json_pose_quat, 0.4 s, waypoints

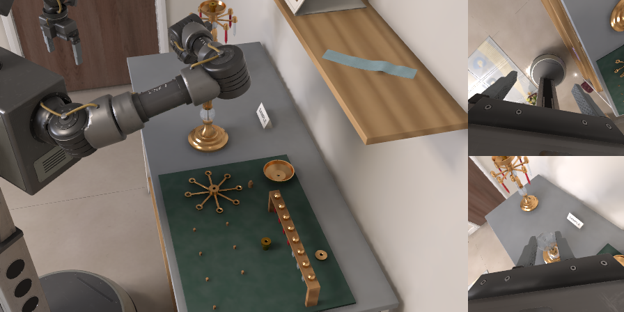R 634 -217 320, 69 21 -70, 29 -96 0, 36. L 368 120 364, 0 0 -100, 0 -100 0, 110. Base. Camera -570 -1138 1312, 61 41 -68, 57 -82 1
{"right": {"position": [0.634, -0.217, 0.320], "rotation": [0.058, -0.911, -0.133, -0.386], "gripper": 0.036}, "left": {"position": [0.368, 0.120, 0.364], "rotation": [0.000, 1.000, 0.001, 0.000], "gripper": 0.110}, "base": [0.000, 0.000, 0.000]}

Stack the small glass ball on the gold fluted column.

{"right": {"position": [0.634, -0.217, 0.304], "gripper": 0.000}}
